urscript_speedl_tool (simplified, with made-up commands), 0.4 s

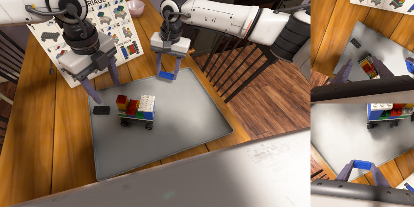R 50 442 439, 0 100 1, -94 -1 34, 62. L -159 370 290, 0 100 0, 57 0 82, 76. Base. Head -14 57. Camera 1289, 0 84 55, 100 0 0

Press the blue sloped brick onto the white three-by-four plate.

right: speedl(in_tool([0.098, -0.006, -0.057, 0.01, 0.00, 0.72]), a=5)
right: rq_move(150)
left: speedl(in_tool([0.065, -0.022, 0.036, 0.01, 0.01, 0.71]), a=5)
left: rq_move(103)
set_base([0.000, 0.000, 0.000])
set_head([0.00, 0.00])
